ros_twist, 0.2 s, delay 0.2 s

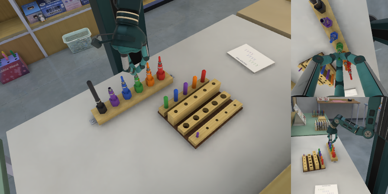R 322 -200 130, 0 0 -100, -53 85 0, 1, tips 0 -10 152, 8 4 152, -7 4 152. Camera 746 -411 546, -56 31 -77, 59 80 -11

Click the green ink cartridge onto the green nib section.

twist: {linear: {x: -0.001, y: 0.001, z: -0.024}, angular: {x: 0.00, y: 0.00, z: 0.00}}
gripper: {position: 0.005}
thumb: {thumb_x: 0.000, thumb_y: 0.000, thumb_z: 0.000}
index: {index_x: 0.000, index_y: 0.000, index_z: 0.000}
middle: {middle_x: 0.000, middle_y: 0.000, middle_z: 0.000}
